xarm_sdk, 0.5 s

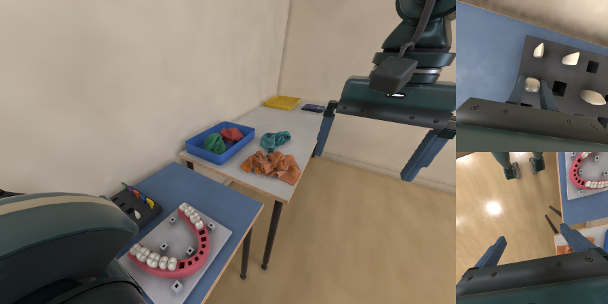R 417 6 493, 0 0 -100, 0 100 0, 110. L 68 743 59, -2 33 -94, 100 5 0, 29. Base. Camera 103 52 646, 70 49 -52, 58 -82 0
right.set_servo_cartesian([416.6, 5.8, 493.3, 180.0, 0.0, 180.0])
right.set_gripper_position(850)
left.set_servo_cartesian([68.4, 742.9, 58.8, -179.8, -19.5, 93.0])
left.set_gripper_position(226)
base.move(0.0, 0.0, 0.0)

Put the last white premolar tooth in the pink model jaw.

left.set_servo_cartesian([69.0, 743.0, 91.3, -179.8, -19.4, 93.0])
left.set_gripper_position(192)
base.move(0.1, -0.1, 0.0)
